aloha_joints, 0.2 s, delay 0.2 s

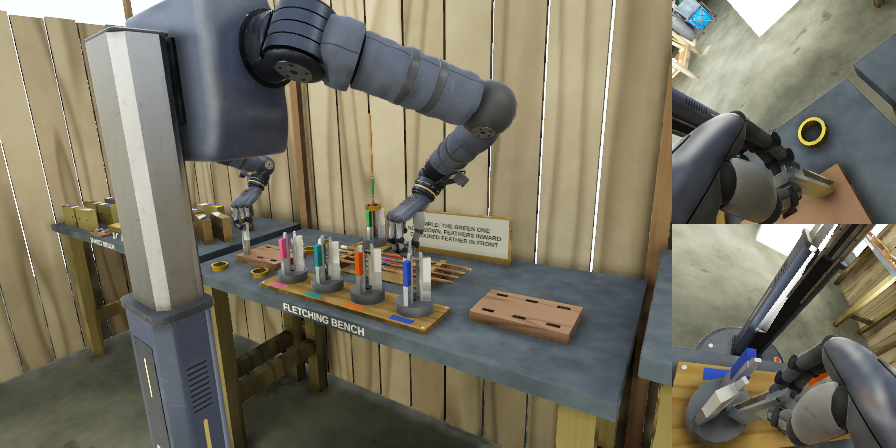R joints 63 40 -95 85 -72 86 65, 384 -199 906, -9 -4 -100, -92 39 7, 6, tips 15 35 124, 23 57 125, 6 55 125, -10 43 56, -22 41 51. L joints 40 57 -62 72 -100 104 15, 379 460 884, 0 0 -100, 100 7 0, 8, tips 15 -33 124, 24 -55 125, 6 -56 125, -10 -40 65, -21 -39 59. Torso joints 843. Base. Camera -421 -744 1221, 70 67 -24, 68 -73 -6
[0.702, 0.998, -1.076, 1.252, -1.742, 1.811, 0.263, 0.08, 0.015, -0.033, 0.124, 0.024, -0.055, 0.125, 0.006, -0.056, 0.125, -0.010, -0.040, 0.065, -0.021, -0.039, 0.059, 1.102, 0.699, -1.656, 1.481, -1.261, 1.497, 1.128, 0.06, 0.015, 0.035, 0.124, 0.023, 0.057, 0.125, 0.006, 0.055, 0.125, -0.010, 0.043, 0.056, -0.022, 0.041, 0.051, 0.843, 0.000, 0.000, 0.000]

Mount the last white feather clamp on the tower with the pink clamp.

[0.702, 0.996, -1.077, 1.249, -1.743, 1.811, 0.261, 0.00, 0.018, -0.057, 0.115, 0.022, -0.043, 0.120, 0.005, -0.045, 0.120, -0.010, -0.040, 0.060, -0.020, -0.040, 0.055, 1.059, 0.778, -1.645, 1.552, -1.295, 1.406, 1.060, 0.00, 0.016, 0.059, 0.114, 0.021, 0.046, 0.121, 0.005, 0.042, 0.119, -0.010, 0.043, 0.056, -0.022, 0.041, 0.051, 0.843, 0.000, 0.000, 0.000]
